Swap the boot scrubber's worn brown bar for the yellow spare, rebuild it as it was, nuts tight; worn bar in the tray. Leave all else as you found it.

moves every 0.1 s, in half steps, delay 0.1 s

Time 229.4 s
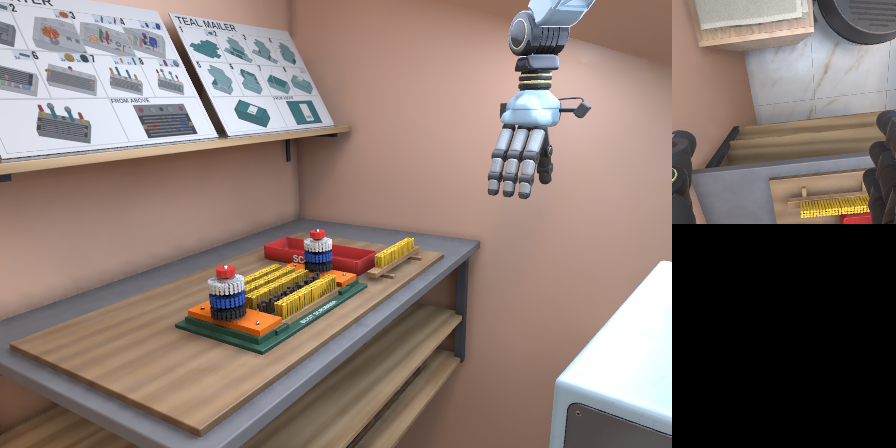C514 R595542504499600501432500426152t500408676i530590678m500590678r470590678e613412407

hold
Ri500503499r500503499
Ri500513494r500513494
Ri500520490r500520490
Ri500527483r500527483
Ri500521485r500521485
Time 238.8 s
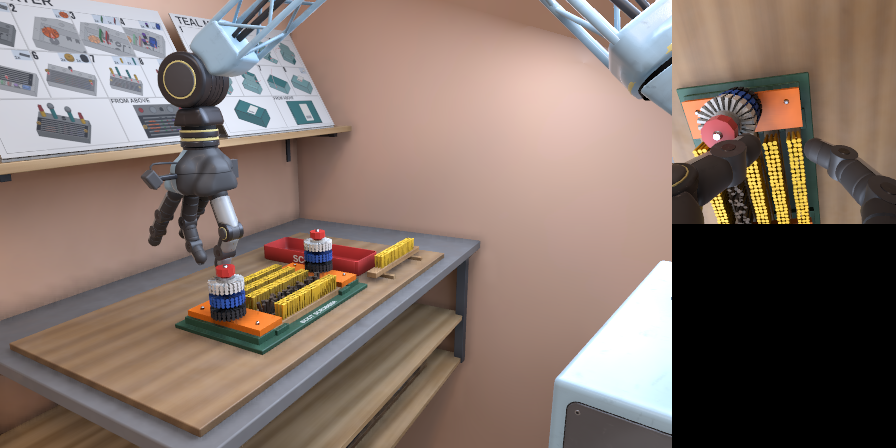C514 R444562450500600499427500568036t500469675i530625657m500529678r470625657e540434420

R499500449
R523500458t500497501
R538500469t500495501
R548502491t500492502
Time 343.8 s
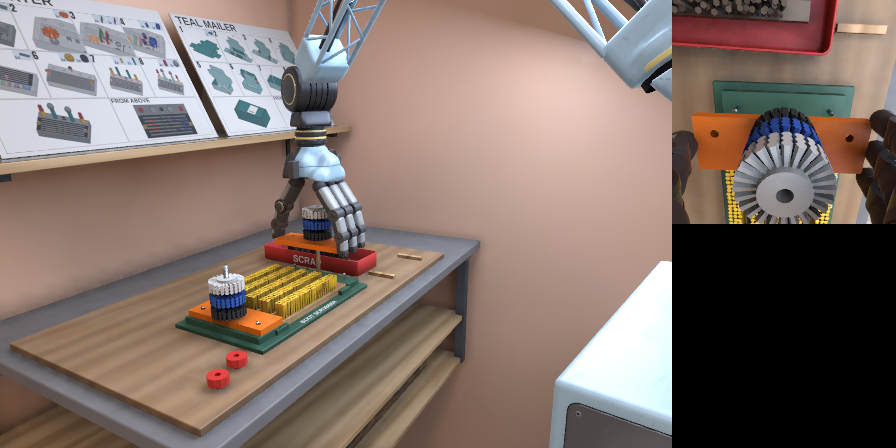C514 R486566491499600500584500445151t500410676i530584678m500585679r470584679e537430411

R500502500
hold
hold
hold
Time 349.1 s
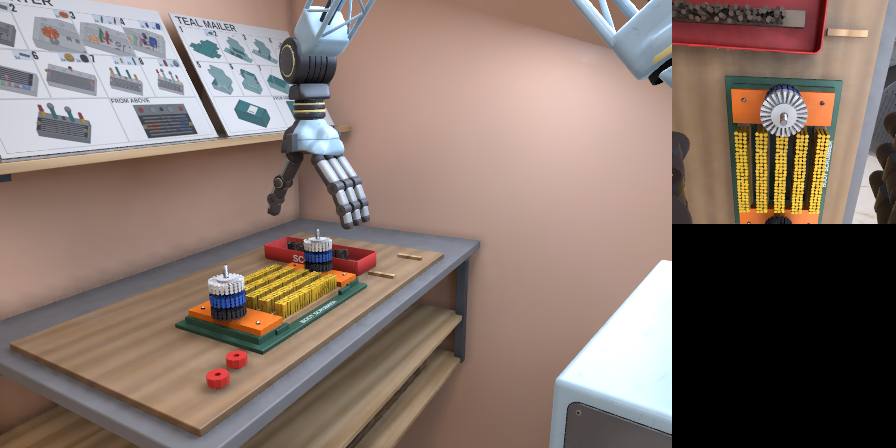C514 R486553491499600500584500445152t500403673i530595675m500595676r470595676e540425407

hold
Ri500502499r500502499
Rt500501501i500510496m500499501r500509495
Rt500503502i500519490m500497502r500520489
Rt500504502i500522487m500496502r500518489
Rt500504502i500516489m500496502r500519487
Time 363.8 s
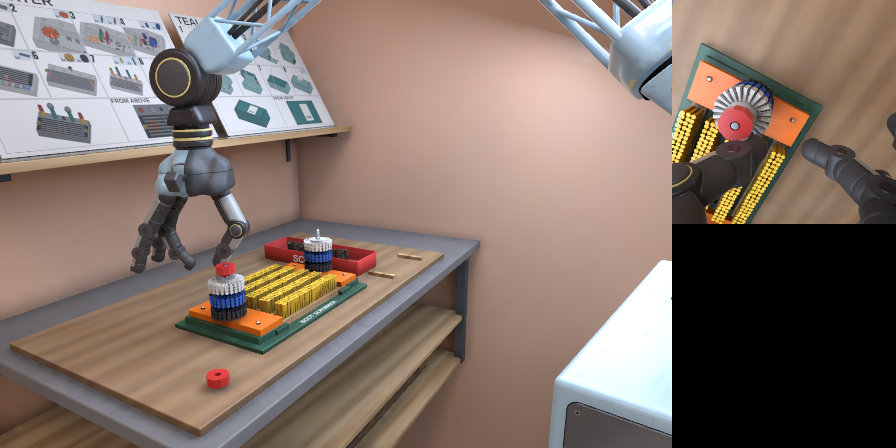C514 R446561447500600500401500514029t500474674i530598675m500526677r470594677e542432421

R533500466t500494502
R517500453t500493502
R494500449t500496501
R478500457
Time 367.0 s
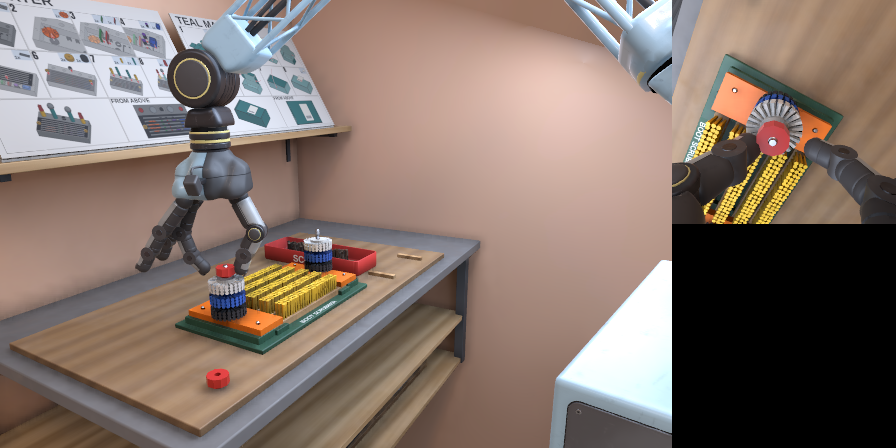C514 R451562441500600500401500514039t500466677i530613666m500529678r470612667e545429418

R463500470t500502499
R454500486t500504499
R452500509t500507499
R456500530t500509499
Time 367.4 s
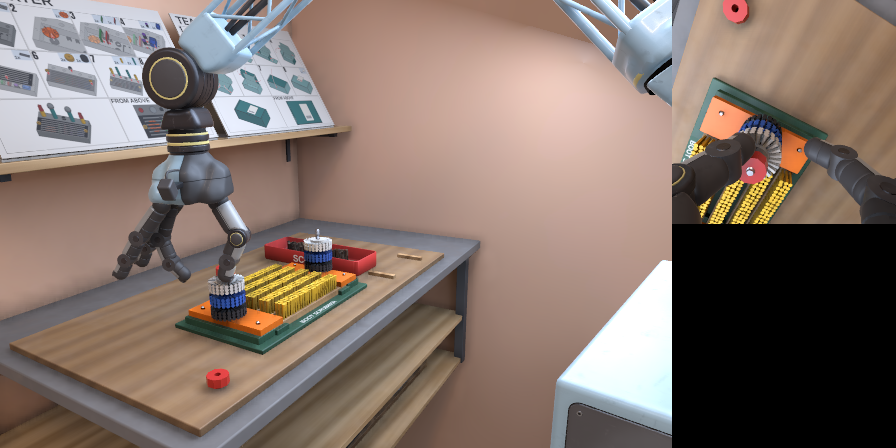C514 R444562435500600500401500514044t500462677i530614666m500529678r470612667e541430416

R477498551t500510498
R502500560i500501499r500501499
R526500549
R541502527r500501499e529492513
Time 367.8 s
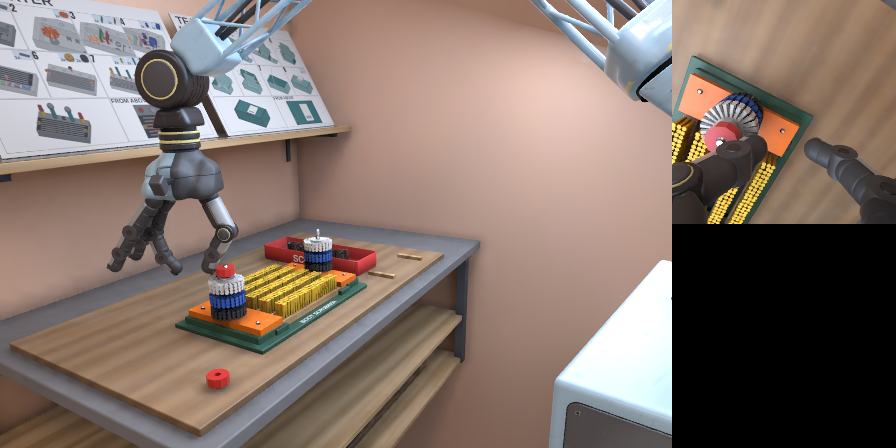C514 R442562445500600500401500514032t500473675i530614666m500529678r470612666e539435420

R543500502t500498501e531482503
R542498484t500495501
R530498467t500494502
R518500455t500493502
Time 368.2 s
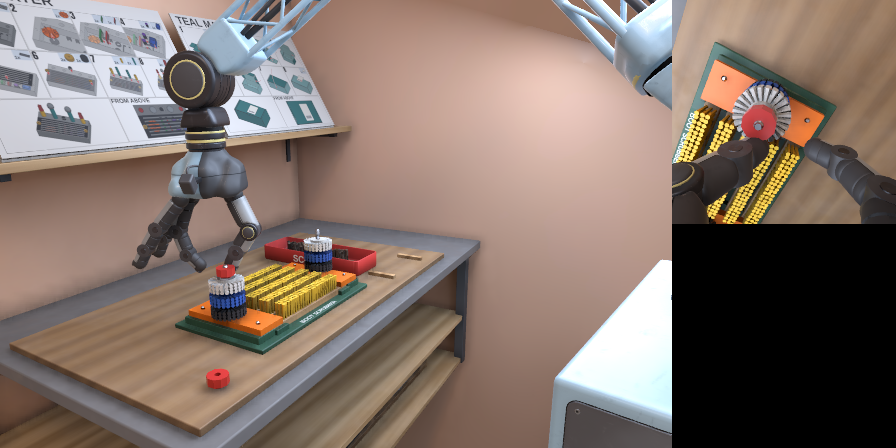C514 R451562445500600500401500514034t500471675i530614665m500529678r470613666e545430420

R512500464t500495501
R513500480500494500500t500499500
R511500494500462500500
R507500499498426499500t500502500i500505497r500505496
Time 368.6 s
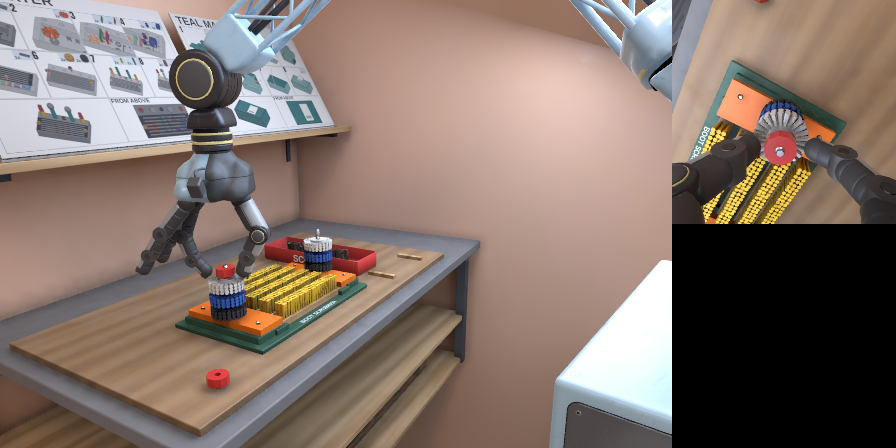C514 R453562440500600500400500508038t500467676i530614665m500529678r470613666e546428417

R502500501498406499500i500507494r500508494
R499500502498404499500i500507494r500508494e520522544
R498500499500404500500i500506495r500506496
R498500499500404500500m500501500r500504497
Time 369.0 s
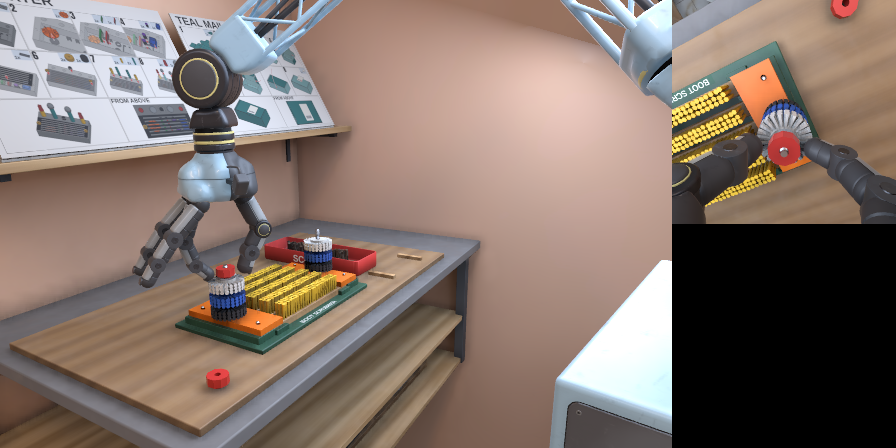C514 R453562440500600500423500436037t500468676i530622659m500529678r470622659e551432427

R501500498500404500500r500502498e521526542
R500500500500404500500
R501500503498408499500r500503497
R500500500498438499500r500503497
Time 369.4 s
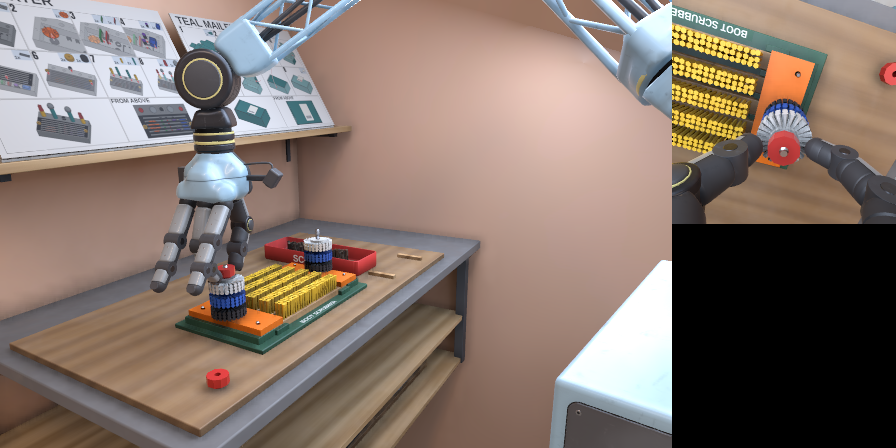C514 R454562440500600500476500403037t500469676i530624657m500529678r470620661e554436433

R500500500500474500500r500503497
Rr500503497
Rr500503497
R501500498r500503497
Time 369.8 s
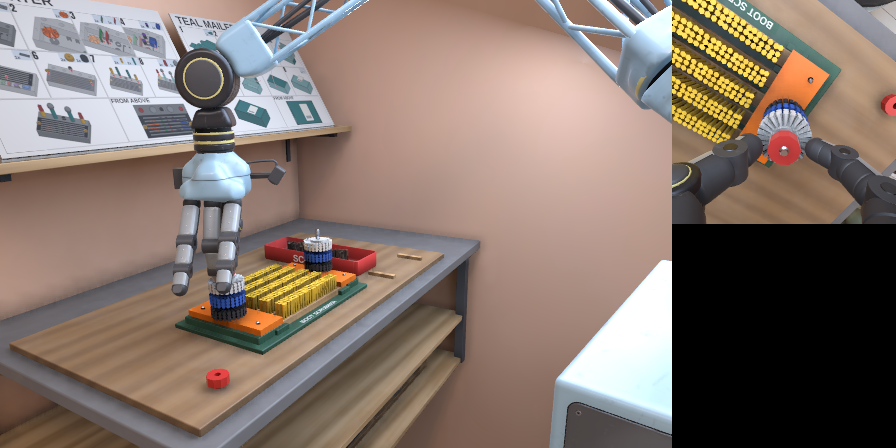C514 R454562440500600500495500400037t500469676i530624657m500530678r470619662e556438437

R501500494
R499498487r500506494
R512498479
R529498474
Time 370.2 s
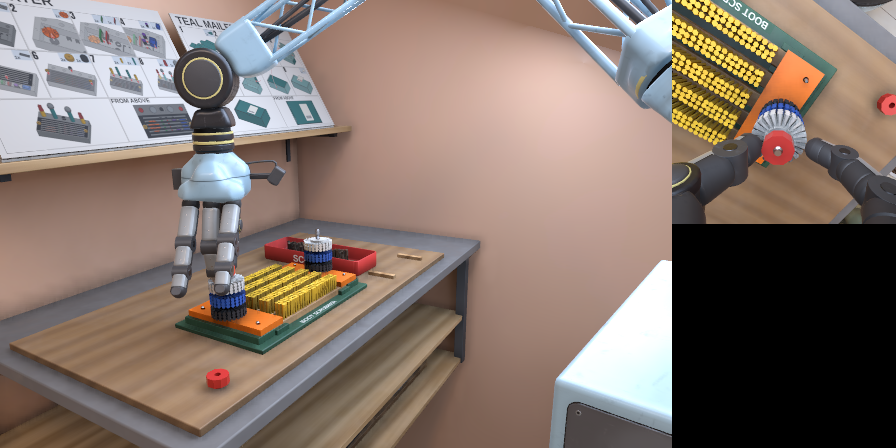C514 R454562438500600500495500400039t500467676i530624657m500530678r470618663e556438436

R532500464t500503499
R520500454
R498500451t500506498e494494489
R476500452
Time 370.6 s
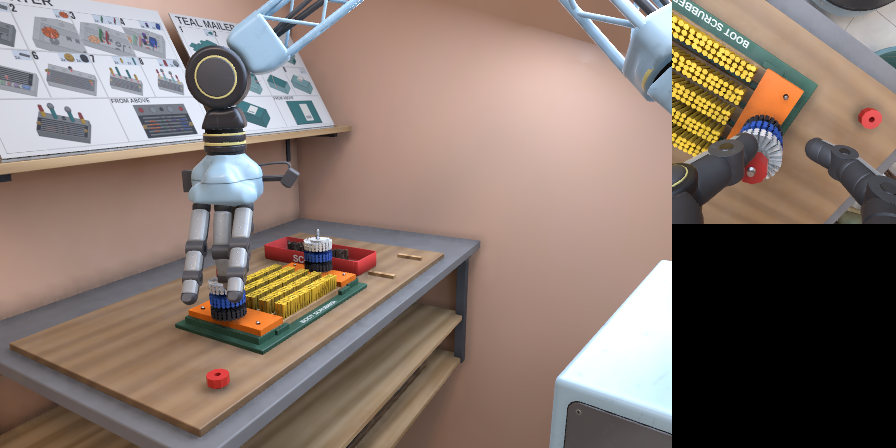C514 R459562431500600501494501400041t500465677i530624657m500530678r470619662e559434432

R457500470t500506498
R445500491t500503499
R452500518t500501500
R467500535t500498501
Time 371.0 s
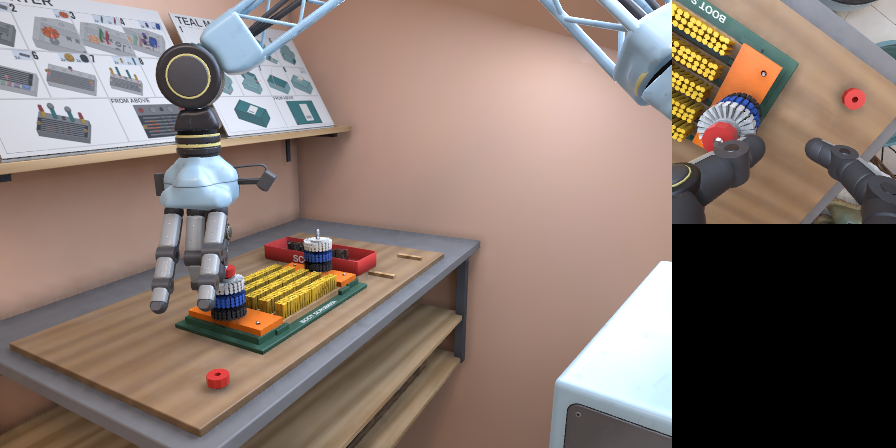C514 R449562426500600500495500400035t500471675i530624657m500530678r470619662e551437432

R488500545
R508500545t500496501
R528500539t500495502
R542500528t500494502
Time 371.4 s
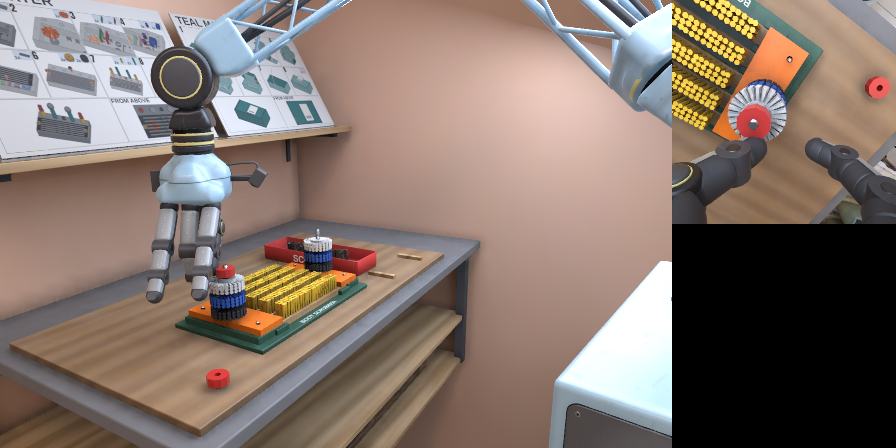C514 R448562435500600500496500400036t500470675i530624657m500530678r470619662e552439435

R539502520
R521502516
R504502511
Rt500502499
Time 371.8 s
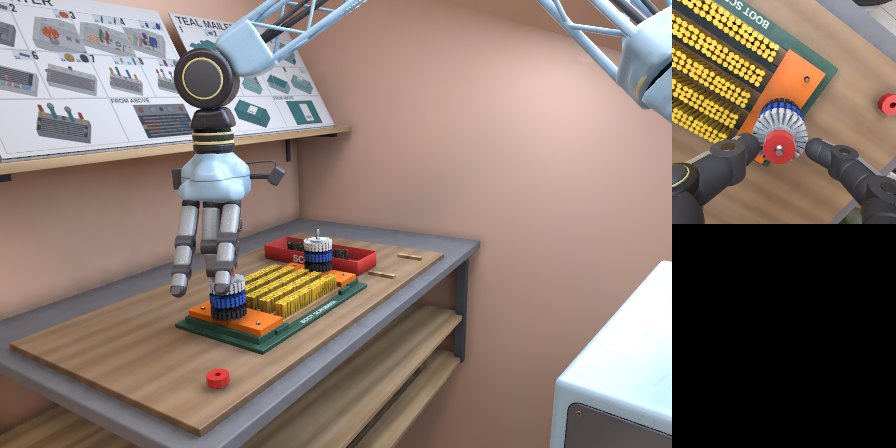C514 R453562439500600500495500400040t500466677i530624657m500530678r470619662e556438436

hold
R500500500t500502499
Rt500502500m500499500
R502500501500502500500t500505500m500495500
R500500500500504500500
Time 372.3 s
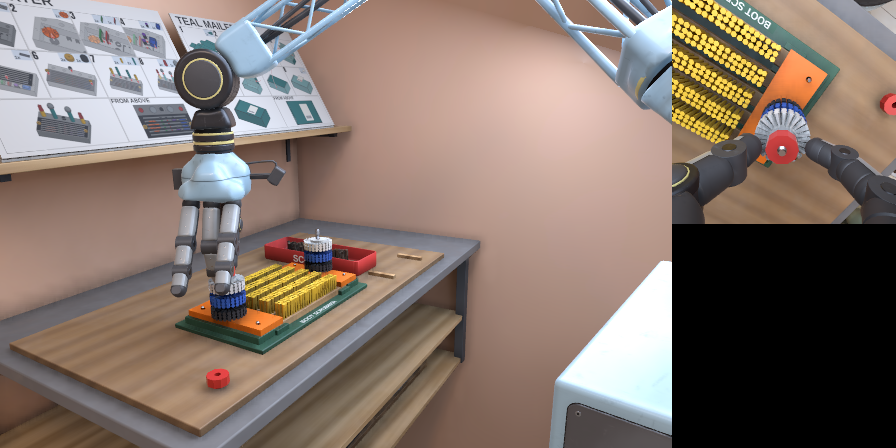C514 R454562439500600500495500400037t500468676i530624657m500529678r470619662e556438436

R500500500500508500500t500505500m500495500
R500500500500512500500t500505500m500495500
R500500500500524500500t500505500m500495500e497496497
R500500500500540500500t500499500m500495500
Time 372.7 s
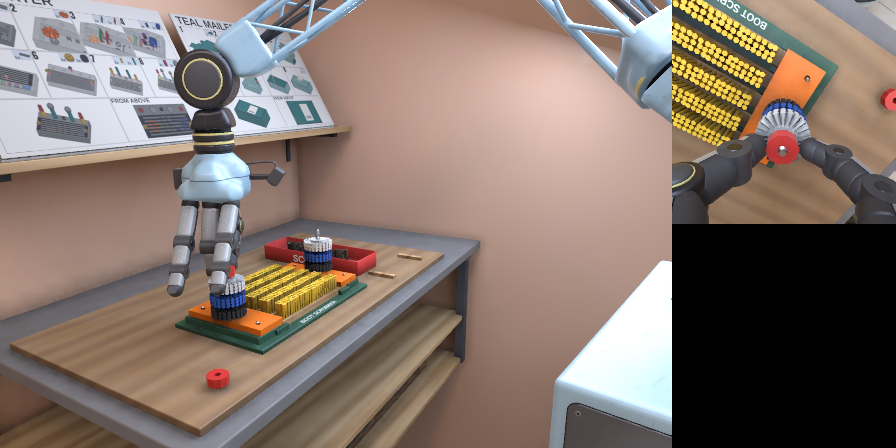C514 R454562439500600500487500401026t500473676i530624657m500523678r470619662e555438435

R501500498500562500500t500502499m500497499
R501498498500582500500t500509497i500498502m500487495r500503497
R500500500500594500500t500516495i500494505m500478491r500499500
R500498500500596500500t500519493i500492507m500475489r500496503
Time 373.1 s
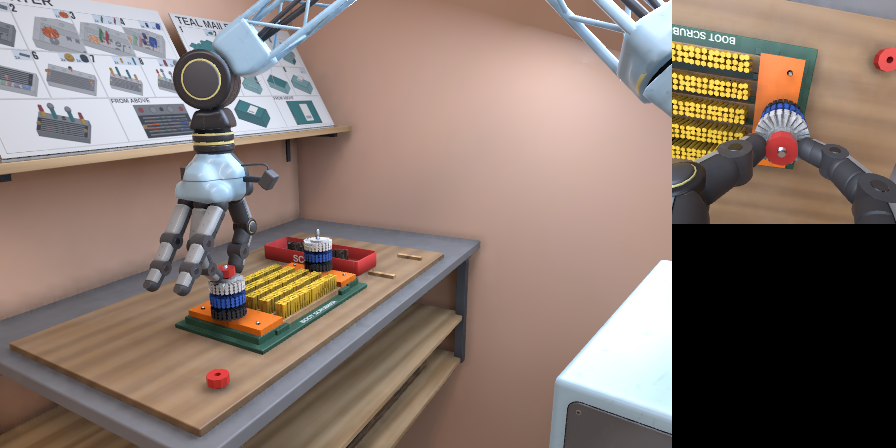C514 R454562439500600500448500415024t500473676i530624658m500521678r470618662e553434431

R500498500502596501500i500492506r500495503e481480463
R500498500503596499500i500492506m500475489r500497502
R500498500500598500500i500492506r500499501
R500498500500598500500i500492505m500474489r500501499
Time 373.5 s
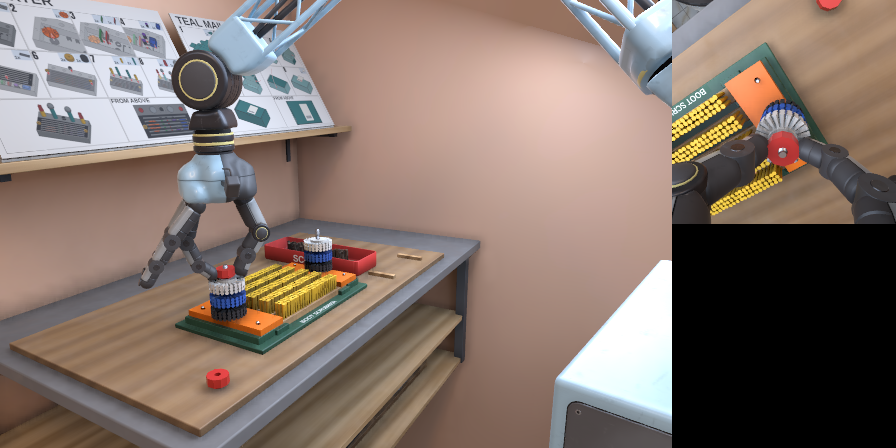C514 R453563440500600500402500479022t500475676i530613666m500521678r470607671e547429420

R502498501502596501500i500492505
R503498499503596499500
R503498499500586500500i500494503r500503498e484490471
R502498501500574500500
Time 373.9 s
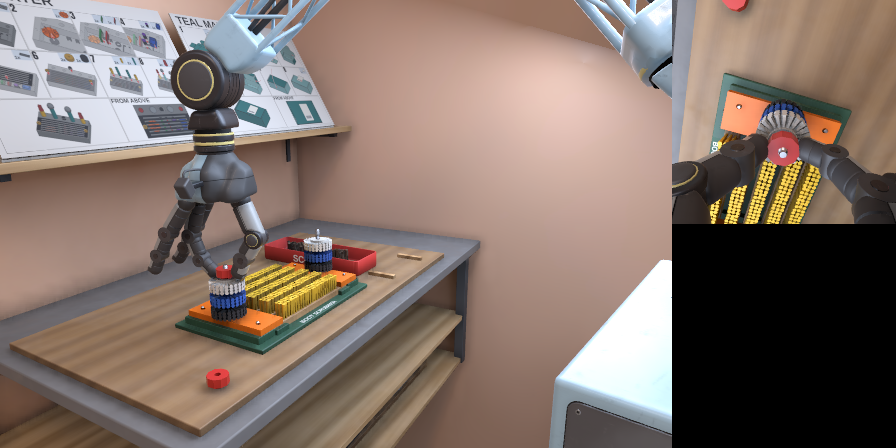C514 R453563440500600500409500541022t500475676i530605671m500521678r470604673e544426413

R502498501500568500500i500495503
R500500500500488500500i500495502
hold
hold
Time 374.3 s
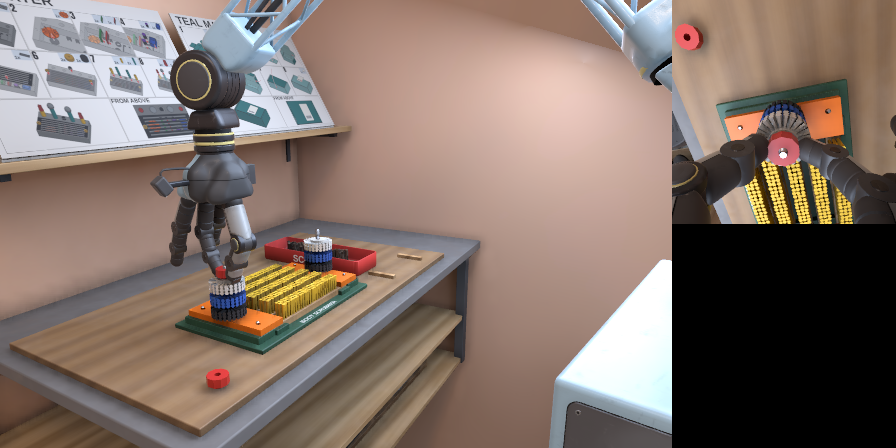C514 R453563440499600500421500561022t500475675i530598675m500521678r470605672e543426411

R501498498i500497501r500503498
hold
Rt500513496i500499501m500480492r500502499
R501498498500500500500t500504499i500501500m500493498r500501499
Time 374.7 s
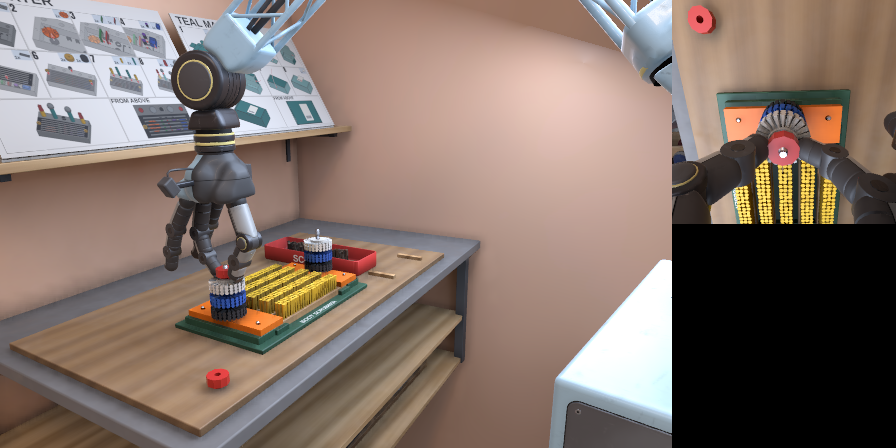C514 R453563440499600500420500560022t500476675i530595676m500521678r470605672e543426411

Rt500499500m500500501r500499500
Ri500501499m500501500r500499500
R500496500t500499500
R500474500t500499500m500500499r500501500
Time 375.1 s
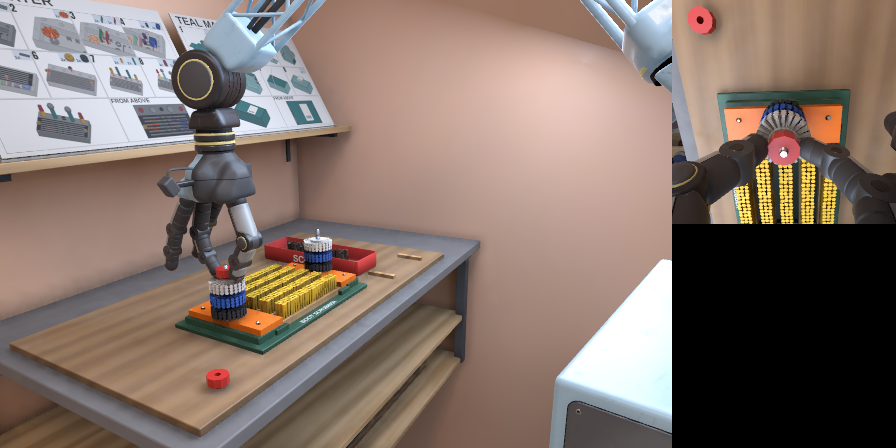C514 R453562440499600500420500561025t500474676i530596676m500523679r470604672e543426411

R499448497500496500500t500497500i500502499m500502499r500502499
R502432486500482500500t500493500i500511495m500507500r500507495
R504434471500464500500t500490500i500519489m500510500r500508494
R505458454498440499500t500488500i500519488m500512500r500517487
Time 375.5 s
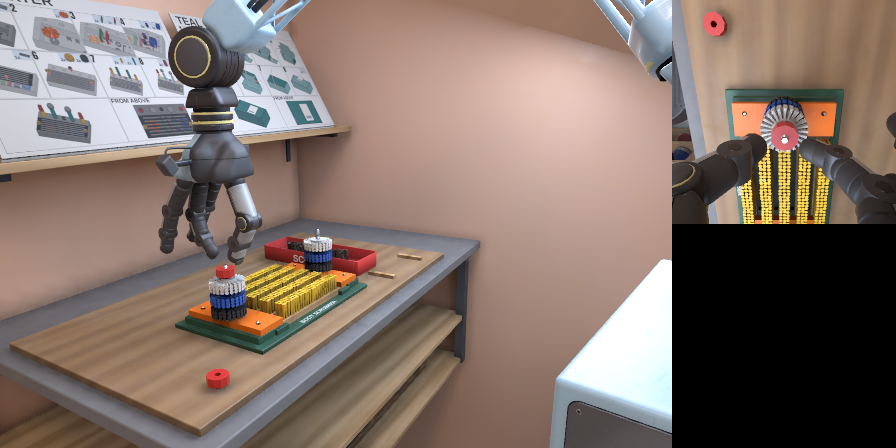C514 R453553438499600500417499556031t500471676i530600674m500525678r470605672e547422408

R506484439499420497500i500515489m500509500e522490501
R506510428499408497500t500495500i500510492r500510492e516498509
R507520422500402500500i500507494r500506495e510502511
R507524420500400500500r500505496
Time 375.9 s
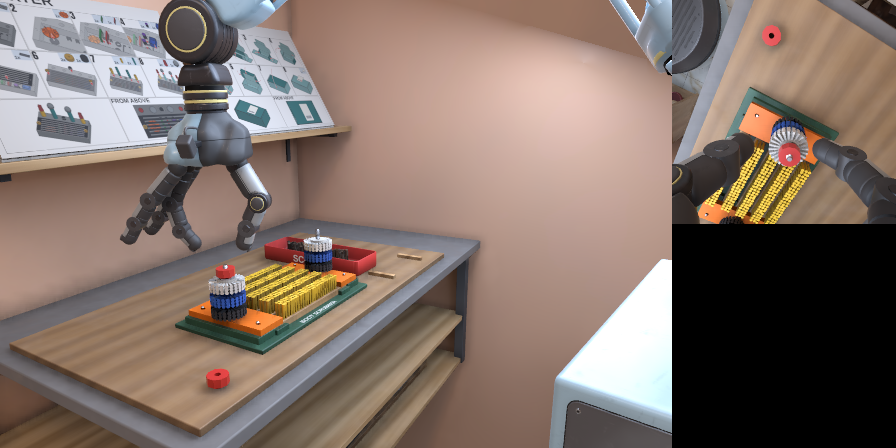C514 R455548426500600500400500504053t500460676i530620661m500537678r470616664e552419407

R507524422498400499500
R506534424498402499500r500505496
R506548428498408499500r500505495
R506570443498430499500
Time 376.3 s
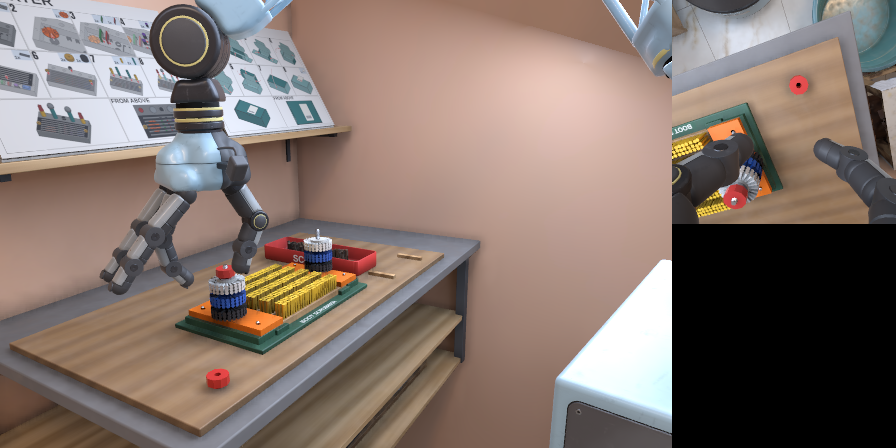C514 R456554409500600500424500435054t500460676i530624657m500538678r470621661e552420410

R503584464498454499500r500504496
R501578483500478500500r500503497
R501558494r500503497e473528521
R501530498499500502500e487516514
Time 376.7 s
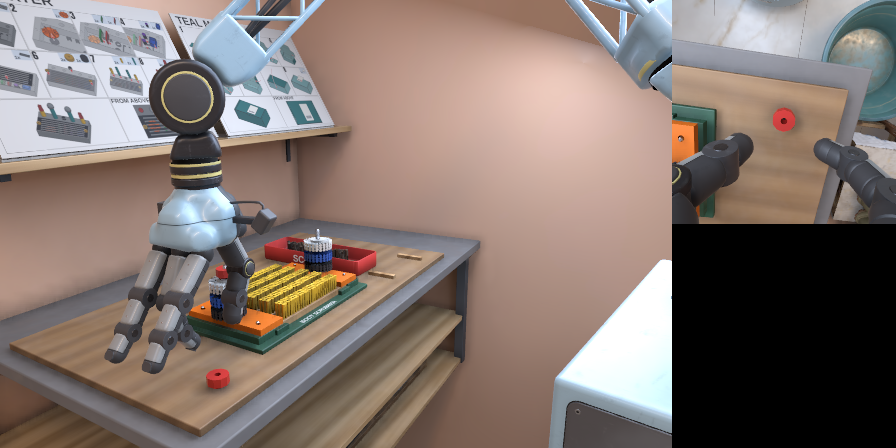C514 R457572400501600501454501411054t500460676i530624657m500538678r470620661e543429416

Rr500503497
Rr500503497
Rr500503497
Rr500507494
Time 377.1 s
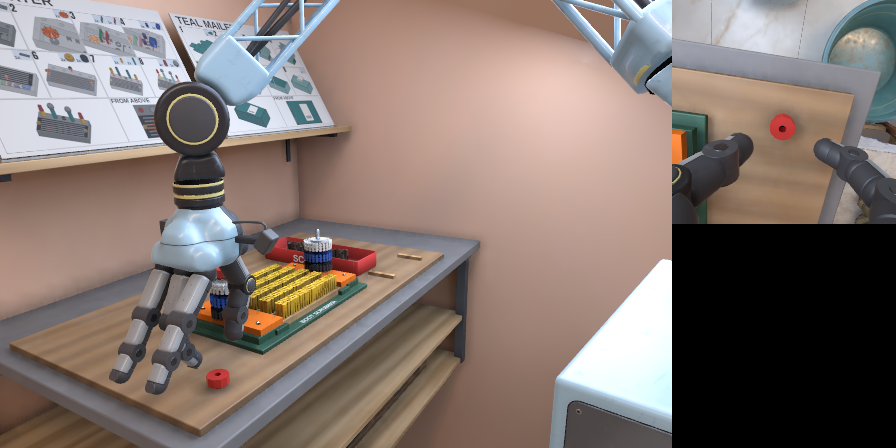C514 R457574400500600500454500411054t500460676i530624657m500538678r470618663e543429417

hold
R500508500t500504500m500496500
R500522500t500505500m500495500
R499534502t500505500m500495500
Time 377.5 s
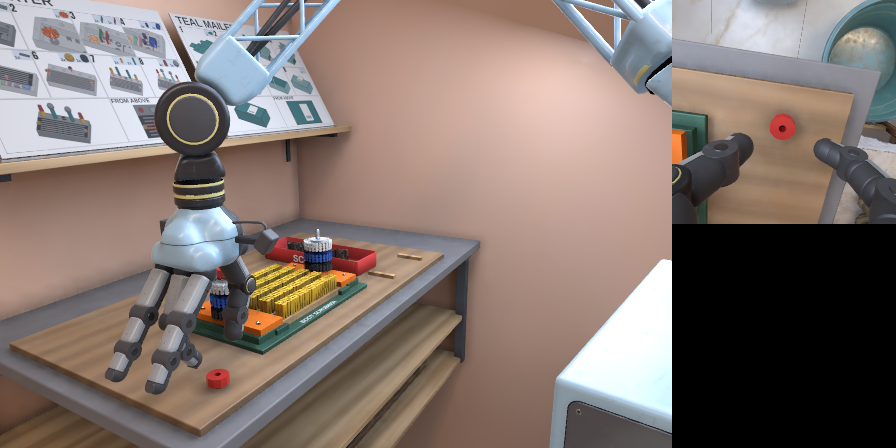C514 R457576400500600500454500411051t500461676i530624657m500536678r470624657e542430418

R499536502t500505500m500495500
R500536500t500505500m500495500
R502534501t500505500m500495500
R501526503t500505500m500495500
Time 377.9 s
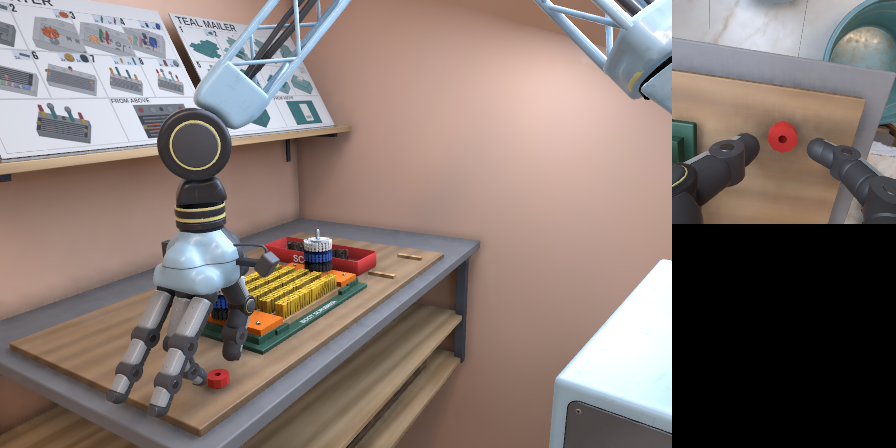C514 R457583401500600500454500411041t500466676i530624657m500531678r470625657e538433419

R499512502500502500500t500505500m500495500
R500502500t500505500m500495500
R501500498500498500500t500505500m500495500
Rt500505500m500495500
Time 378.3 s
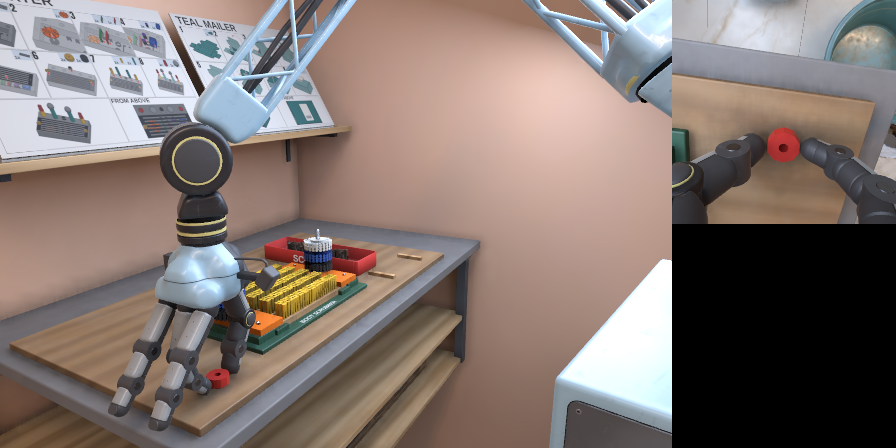C514 R457586401500600500453500412029t500472676i530624657m500525678r470625657e536435419

R502500501500500500500t500501500m500499500
Rt500503499i500499501m500494498r500499501
Rt500507498i500494505m500488496r500495504
Rt500509496i500493506m500484494r500491508
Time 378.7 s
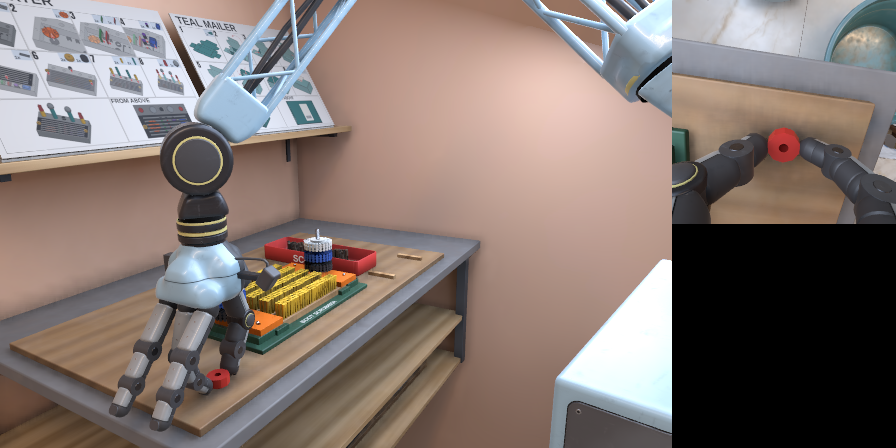C514 R457586401500600500454500411026t500474676i530624657m500523678r470625657e537435419

Rt500509497i500492506m500486495
Rt500510497i500492506m500485495r500492506
Ri500492506r500492506
R500486500i500492505r500492506
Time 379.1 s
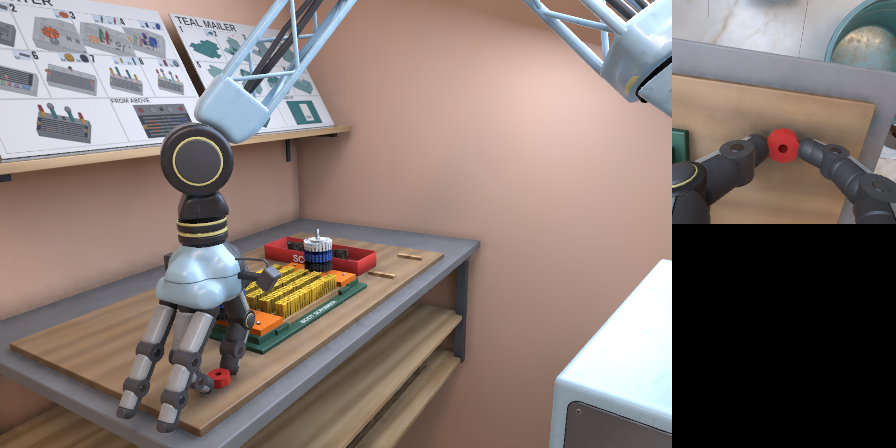C514 R457586401500600500454500411023t500475676i530614665m500522678r470614666e537435419

R499460502i500492505r500492505
R503434512i500492505r500496502
R509418528i500492505r500499501
R517422549i500492504r500496502e564470505
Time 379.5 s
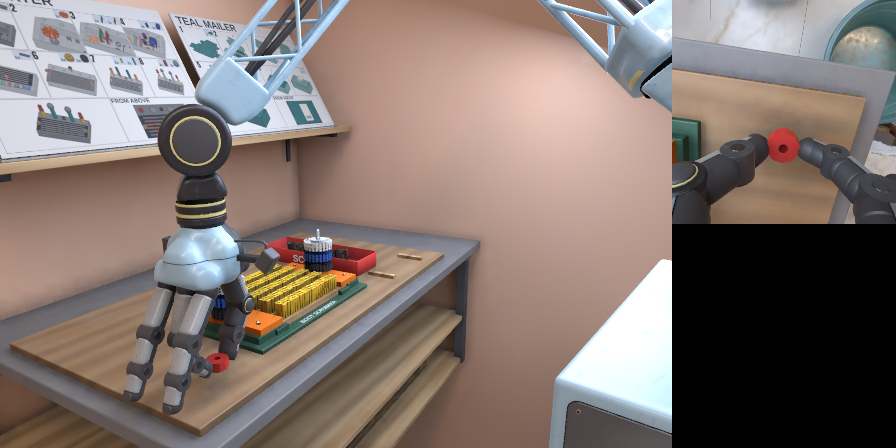C514 R457578402500600500454500411023t500475676i530605671m500522678r470606671e541431418

R525438571e563480515
R529456587i500495502r500497501e556488521
R530470595500502500500i500496502r500497501e549494522
R534478594r500496502e546498525
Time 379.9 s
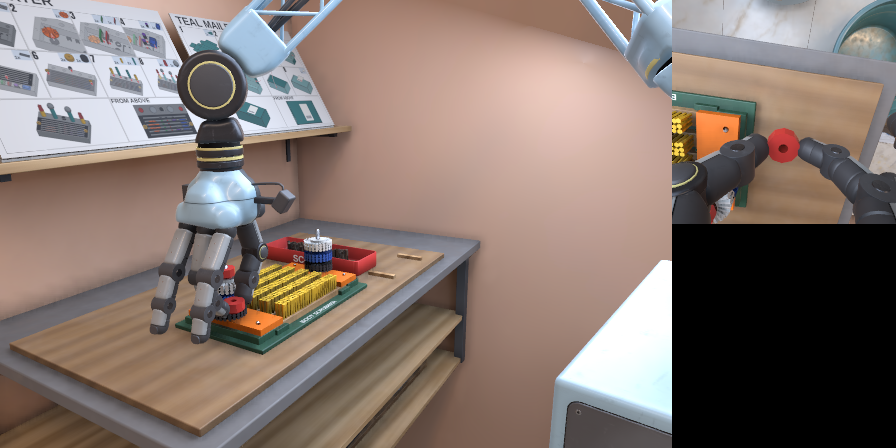C514 R463563418500600500454500411023t500475676i530597675m500522678r470602673e557425421

R534480596r500495503
R534478596r500495502
R532480595501502498500
R532478595
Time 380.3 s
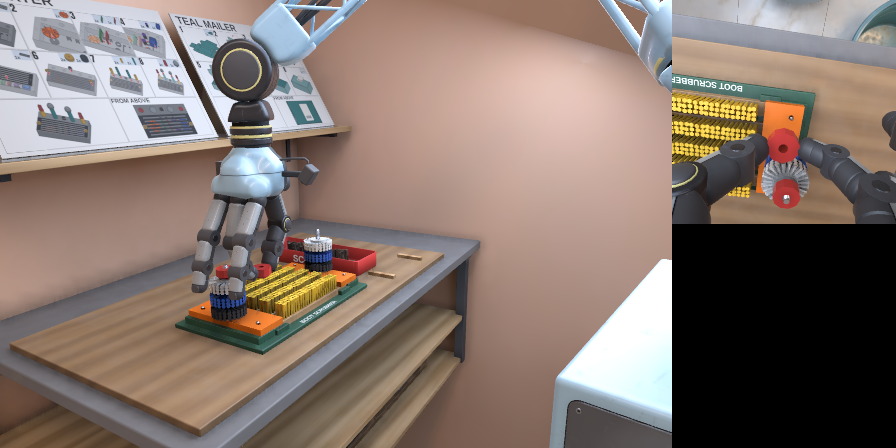C514 R470559439500600500453500412023t500475676i530594677m500522678r470596676e566426426

R534480596
R534478596
R534478596e534514526
R532478595500502500500
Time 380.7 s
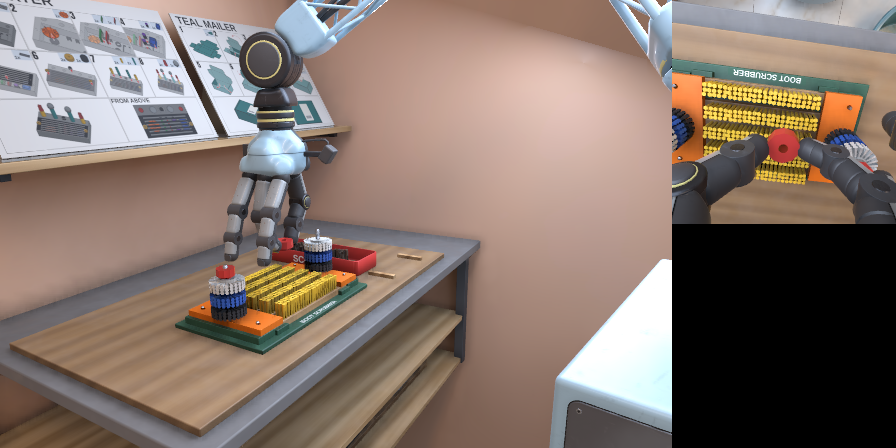C514 R477554460500600500453500412023t500475676i530594677m500522678r470595676e574428432

R532480595
R532480595
R533478594
R529480583
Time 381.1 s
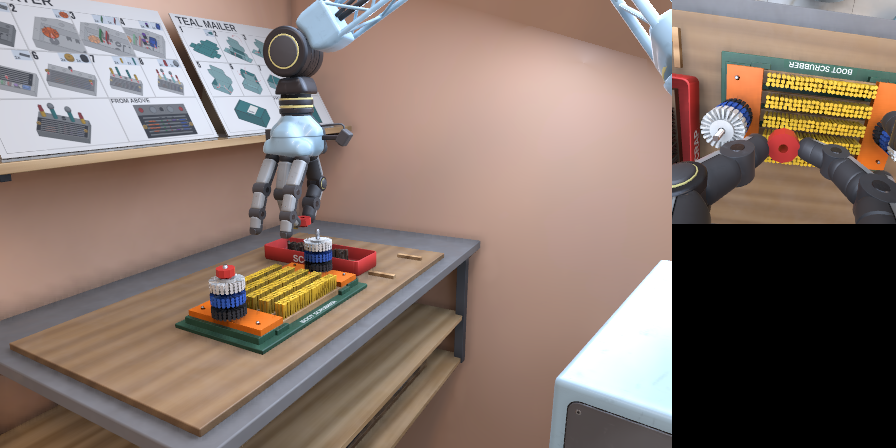C514 R483550480500600499452499412023t500475676i530594677m500522678r470595676e579432437

R522486567
R513490543
R507496519
hold
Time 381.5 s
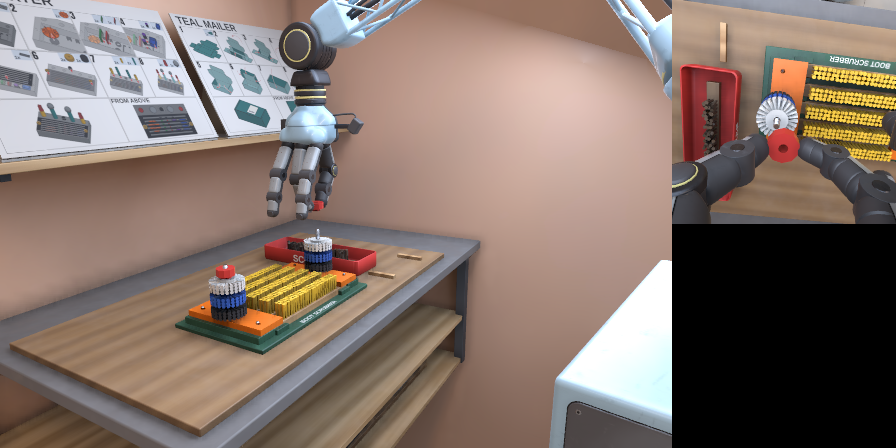C514 R488547493500600499452499412023t500475676i530594677m500522678r470595676e581434440

hold
hold
R499518502
R498536504e496516518
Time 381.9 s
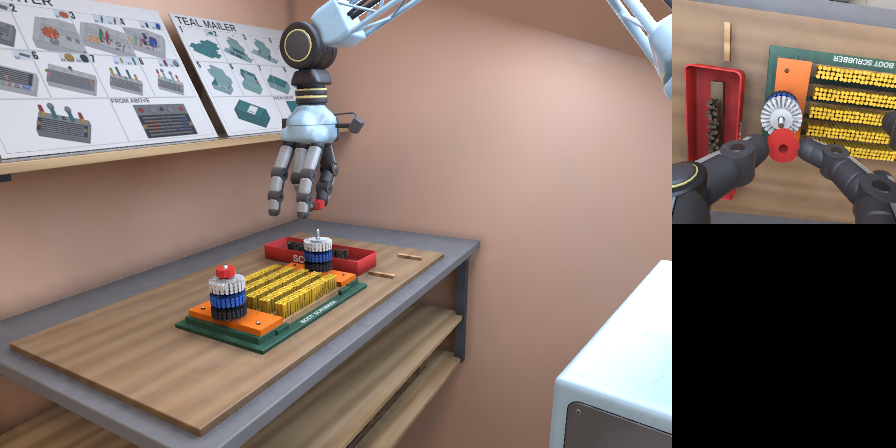C514 R488547493500600500452500412023t500475676i530594677m500522678r470595676e581434440

R496546505500502500500e495520522
R498540505e493518516
R497524501e496512509
R500508500
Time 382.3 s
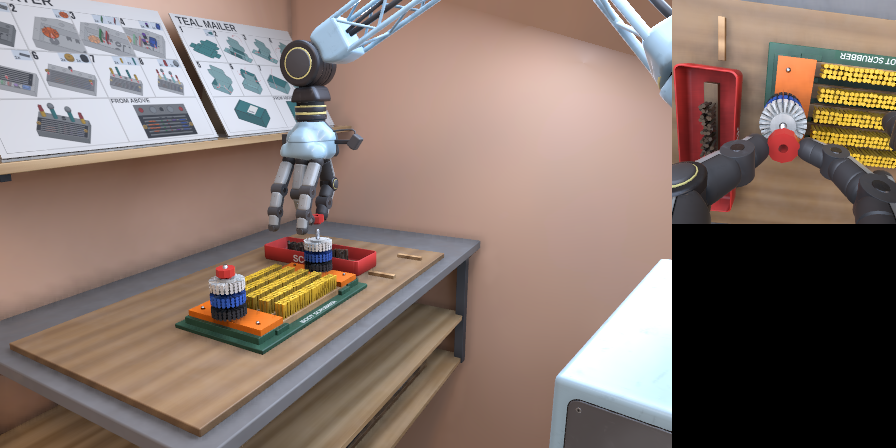C514 R487556494500600500451500413023t500475676i530594677m500522678r470595676e579438444

hold
hold
hold
R500502500
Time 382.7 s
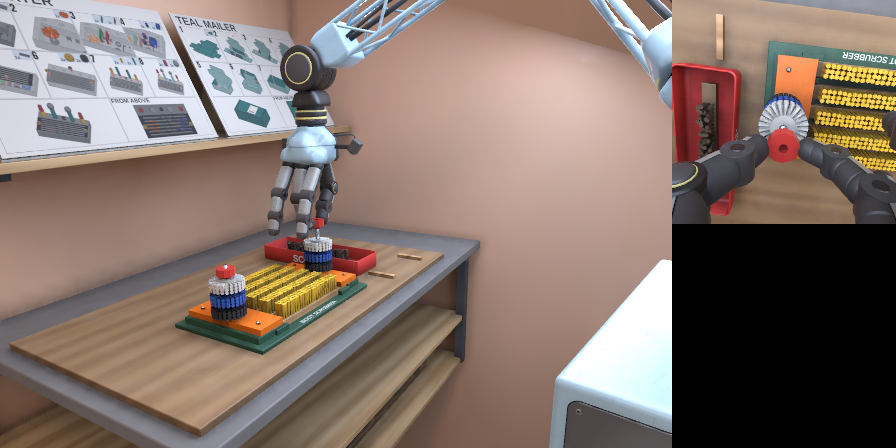C514 R487556494500600500451500413023t500475676i530594677m500522678r470595676e579438444

R501504498
R501508498
R500510500
R500510500
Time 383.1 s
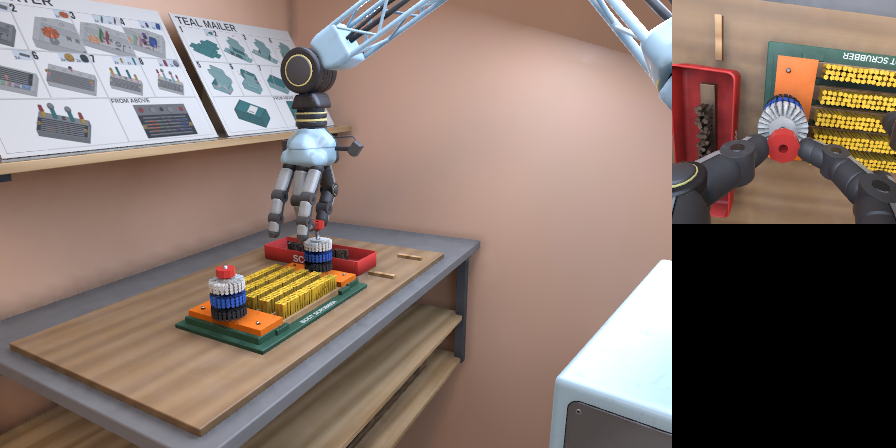C514 R487557494500600500451500413023t500475676i530594677m500522678r470595676e579438444

R500510500
R500510500
R498510499
R498508499
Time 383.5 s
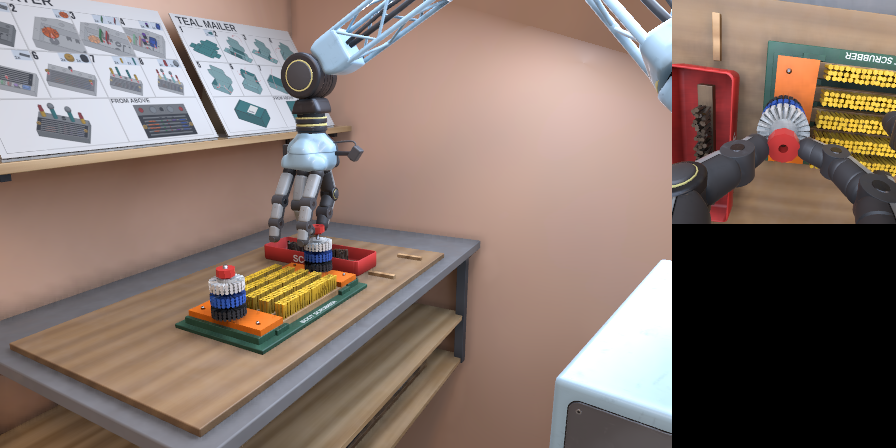C514 R487560494500600500451500413023t500475676i530594677m500522678r470595676e579439445

R500506500
R500504500
hold
hold
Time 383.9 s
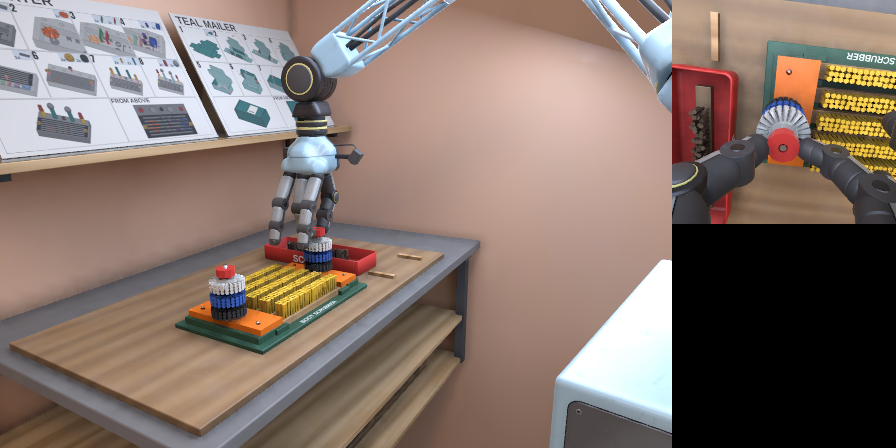C514 R487561494500600500451500413023t500475676i530594677m500522678r470595676e579440446

R497500501500522500500
R499500502502548501500
R499502502502570501500
R500500500500584500500
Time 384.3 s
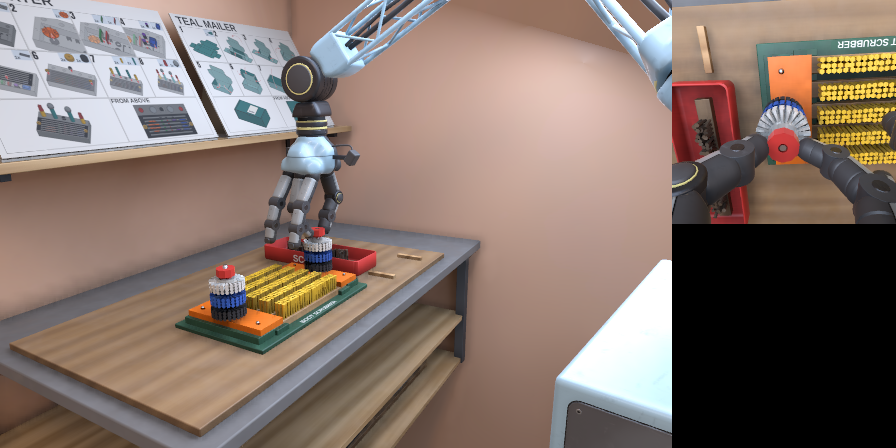C514 R487561494500600500427500432023t500475676i530594677m500522678r470595676e576437443

R500500500500592500500
R500502500501592498500e471484476
R500500500501590498500
R500502500500590500500
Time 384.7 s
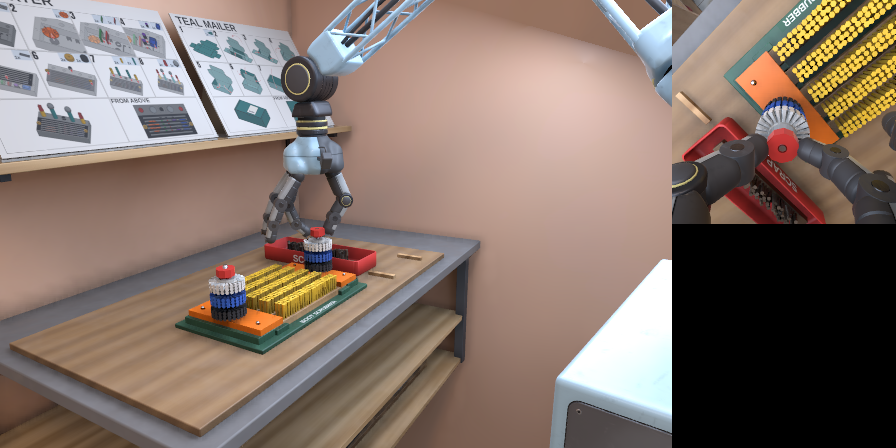C514 R487561494500600500401500484023t500475676i530594677m500521678r470595676e571434438

R501500498502592501500
R499500497502586501500
R499502497500552500500
R498500499500518500500
